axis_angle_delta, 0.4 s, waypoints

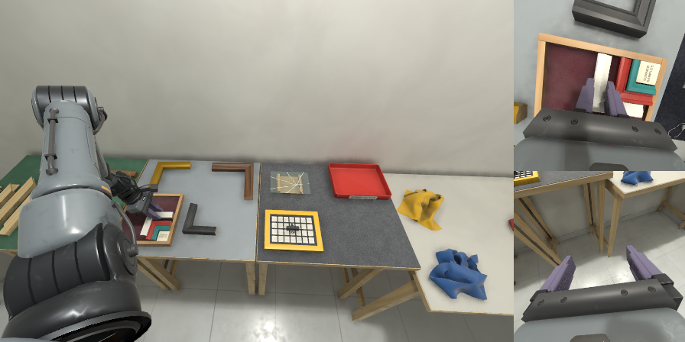R 382 -226 40, 68 52 -52, 67 -73 14, 94. L 46 659 43, 30 -16 -94, -46 -89 0, 23. Base. Head 63 49. Camera 196 70 824, 30 59 -75, 89 -45 0

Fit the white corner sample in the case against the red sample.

right position: 0.0 0.0 0.0
left position: 0.0 0.0 -0.1; rotation: -0.12 -0.40 0.91 0.5; gripper: 3.8
base: 0.0 0.0 0.0
head: -0.1 0.0
